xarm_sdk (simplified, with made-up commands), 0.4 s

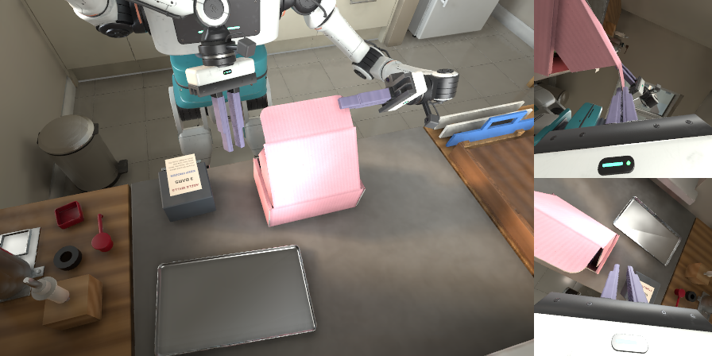R 425 -23 959, 46 1 -89, 36 -92 18, 18. L 393 238 990, 2 -100 -1, 48 0 88, 2. Base. Camera 867 -68 1473, -54 15 -83, 24 97 2
right.set_servo_cartesian([425.1, -23.2, 958.7, 168.8, -25.5, 26.1])
right.set_gripper_position(119)
left.set_servo_cartesian([393.0, 237.9, 990.0, 90.5, 28.4, 1.3])
left.set_gripper_position(12)
base.move(0.0, 0.0, 0.0)

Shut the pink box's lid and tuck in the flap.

right.set_servo_cartesian([427.1, -28.6, 959.1, 165.9, -18.1, 40.7])
right.set_gripper_position(384)
left.set_servo_cartesian([383.5, 238.0, 968.5, 90.1, 10.0, 1.2])
left.set_gripper_position(0)
base.move(0.0, 0.1, 0.0)
